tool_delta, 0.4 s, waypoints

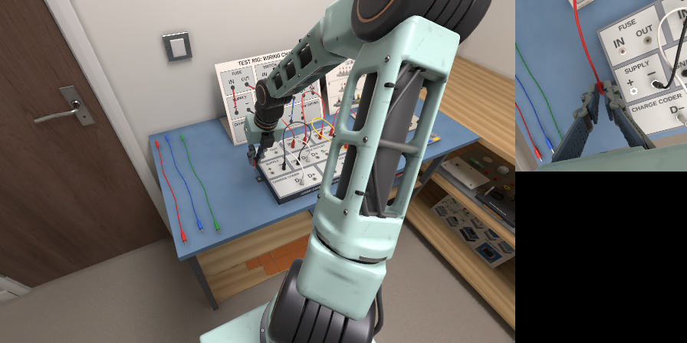R -9 583 573, -16 97 19, 95 10 29, 11. Base. Camera 683, 0 75 66, 100 0 0

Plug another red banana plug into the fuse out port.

R532525505499548487495 B500500500
